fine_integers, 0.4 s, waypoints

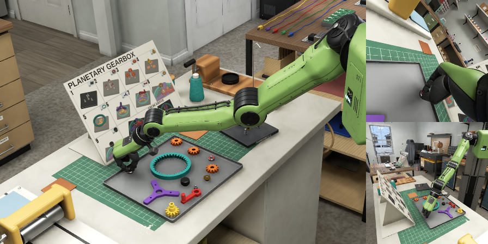R 670 -407 24, -4 -27 -96, 99 -16 1, 0, tips 14 36 124, 18 53 126, 6 44 67, -10 41 59. Base. Camera 599 1060 1060, -7 -85 -52, -99 11 -6
67018,-40738,2367,22431,19006,-3074,0,1399,3603,12431,1792,5325,12551,632,4383,6714,-1001,4125,5939,0,0,0

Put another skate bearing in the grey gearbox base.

66912,-40685,2277,22470,19031,-3149,0,1725,5720,11631,2009,3417,11641,633,4508,6348,-1002,4275,5641,-1,0,3
